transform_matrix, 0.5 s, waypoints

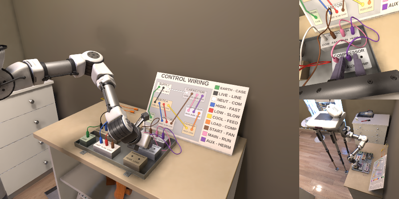R 589 -359 56, 72 0 -69, 0 -100 0, 23. Base. Camera -19 -752 560, 78 49 -39, 53 -85 1
matrix: 0.691 0.004 0.723 0.589 0.002 -1.000 0.004 -0.359 0.723 -0.001 -0.691 0.056; gripper: 0.023
base: 0.000 0.000 0.000

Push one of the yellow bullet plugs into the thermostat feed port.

matrix: 0.719 0.038 0.694 0.569 0.030 -0.999 0.024 -0.348 0.694 0.003 -0.720 0.133; gripper: 0.036
